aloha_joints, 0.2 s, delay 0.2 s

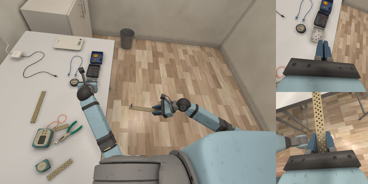R joints 24 16 -61 97 -125 49 -34, 442 91 125, 6 78 -63, 100 -8 0, 24. L joints 4 -3 29 107 18 -58 155, 570 488 190, 82 11 -56, 14 -99 1, 2. Torso joints 423. Camera 61 308 871, 56 -13 -82, -2 -99 14
[0.074, -0.050, 0.514, 1.875, 0.306, -1.017, 2.701, 0.02, 0.415, 0.282, -1.058, 1.689, -2.186, 0.863, -0.602, 0.26, 0.423]

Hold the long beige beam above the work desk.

[0.284, -0.120, 0.603, 1.564, 0.106, -0.826, 2.703, 0.00, 0.416, 0.291, -1.051, 1.692, -2.184, 0.863, -0.600, 0.01, 0.423]
